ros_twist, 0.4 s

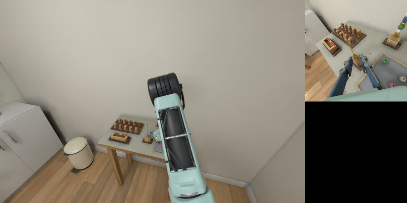R 600 -24 97, 66 33 -67, 45 -90 0, 28. Base. Camera 6 113 754, 83 -21 -52, -25 -97 0

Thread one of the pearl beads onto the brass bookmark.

twist: {linear: {x: -0.023, y: -0.189, z: -0.043}, angular: {x: 0.00, y: 0.00, z: 0.00}}
gripper: {position: 0.028}
cmd_vel: {linear: {x: 0.000, y: 0.000}, angular: {z: 0.000}}
